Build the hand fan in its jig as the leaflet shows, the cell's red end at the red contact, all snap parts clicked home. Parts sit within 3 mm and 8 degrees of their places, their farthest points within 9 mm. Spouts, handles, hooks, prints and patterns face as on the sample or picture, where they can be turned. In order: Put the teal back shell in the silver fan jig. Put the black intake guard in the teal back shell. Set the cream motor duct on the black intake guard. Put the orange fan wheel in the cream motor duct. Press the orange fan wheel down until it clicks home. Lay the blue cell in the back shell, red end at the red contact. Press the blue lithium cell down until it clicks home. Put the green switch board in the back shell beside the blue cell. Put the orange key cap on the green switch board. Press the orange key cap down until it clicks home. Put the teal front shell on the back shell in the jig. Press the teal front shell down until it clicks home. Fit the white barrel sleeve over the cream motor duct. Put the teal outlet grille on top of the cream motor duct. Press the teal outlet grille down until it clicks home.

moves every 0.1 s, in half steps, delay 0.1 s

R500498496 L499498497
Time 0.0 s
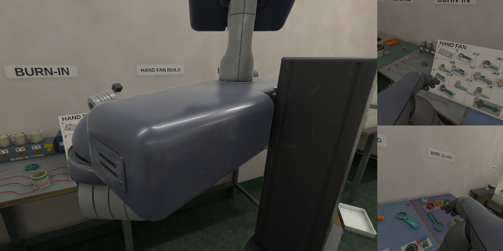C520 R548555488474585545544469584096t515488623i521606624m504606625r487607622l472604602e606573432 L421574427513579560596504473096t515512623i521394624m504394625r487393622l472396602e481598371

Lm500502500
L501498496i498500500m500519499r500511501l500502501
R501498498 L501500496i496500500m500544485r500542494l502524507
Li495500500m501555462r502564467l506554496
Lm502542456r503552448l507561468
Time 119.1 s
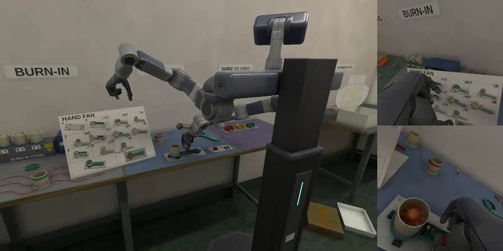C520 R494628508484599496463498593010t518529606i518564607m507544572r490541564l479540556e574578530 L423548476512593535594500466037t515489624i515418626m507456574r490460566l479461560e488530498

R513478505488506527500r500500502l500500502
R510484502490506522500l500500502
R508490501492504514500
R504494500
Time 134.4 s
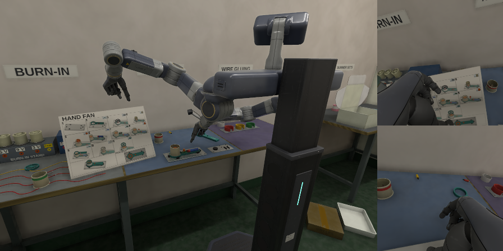C520 R507618530459591511516496599041t515508624i515585626m506543574r490540565l478539559e590584539 L423548476525593528575500434037t515489624i515418626m507456574r490460566l479461560e482523490

R556500585499536502500e539504517
R556504585497536501500
R556508585497536501500
R556510585497536501500
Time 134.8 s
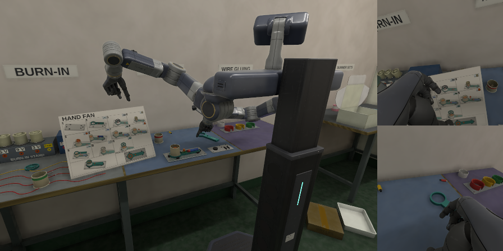C520 R519618549463591520543498590042t515508624i515586626m506543574r490540566l478539560e599585542 L423548476525593528575500434037t515489624i515418626m507456574r490460566l479461560e482523490

R554514584497536503500e533504510
R550520577497532501500e529502509
R544524566499528502500e520504503
R529524543500518500500
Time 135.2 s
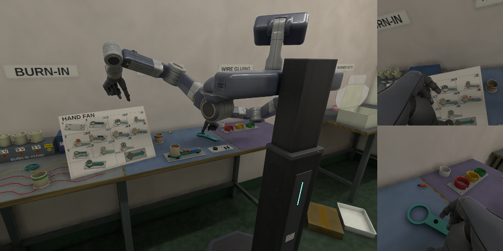C520 R529622566467591526563500578041t515508624i515586626m506543574r490540566l478539560e604586544 L423549476525593528575500434037t515489624i515418626m507456574r490460566l479461560e482523490

R516522521500510500500
R508512507
hold
R503500499
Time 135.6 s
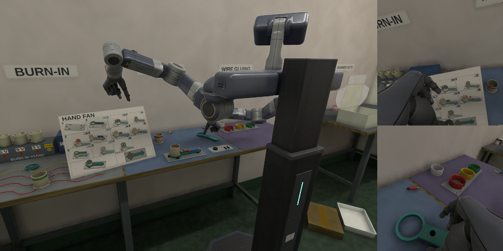C520 R533626573470591529570501572041t515508624i515586626m506543574r490540566l478539560e606588543 L423549476525593528575500434037t515489624i515418626m507456574r490460566l479461560e482523490

hold
hold
hold
R503508497t500505500i500497499
